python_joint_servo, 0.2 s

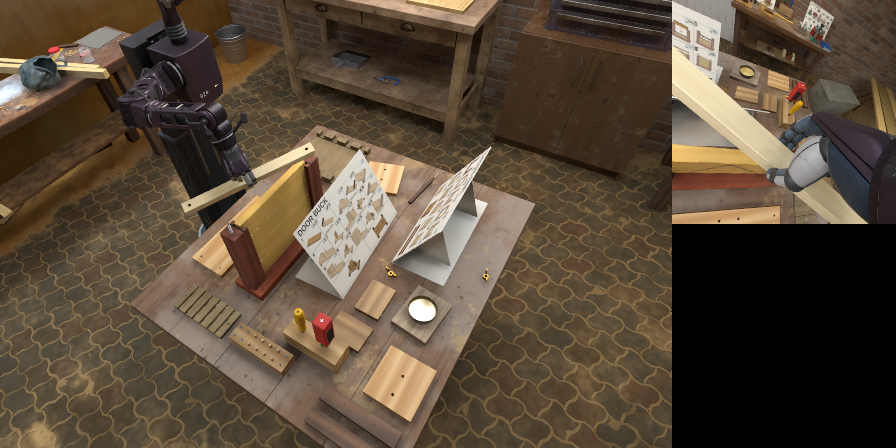R joints 117 46 -113 68 93 -72 52, 608 -308 399, -12 22 -97, 86 -46 -21, 28, tips 13 19 104, 19 60 105, 6 60 105, -8 33 49, -16 30 49. Torso joints 742. Base. Camera 1368 -863 1232, -41 49 -77, 82 56 -8
arm.servo_j([2.043, 0.807, -1.973, 1.188, 1.632, -1.263, 0.908])
arm.gripper.move(0.028)
arm.move_thumb(0.013, 0.019, 0.104)
arm.move_index(0.019, 0.060, 0.105)
arm.move_middle(0.006, 0.060, 0.105)
arm.move_ring(-0.008, 0.033, 0.049)
arm.move_little(-0.016, 0.030, 0.049)
torso.move(0.742)
base.move(0.000, 0.000, 0.000)

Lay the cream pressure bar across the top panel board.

arm.servo_j([2.033, 0.815, -1.956, 1.247, 1.593, -1.204, 0.816])
arm.gripper.move(0.014)
arm.move_thumb(0.016, 0.047, 0.094)
arm.move_index(0.018, 0.045, 0.101)
arm.move_middle(0.005, 0.046, 0.100)
arm.move_ring(-0.008, 0.033, 0.048)
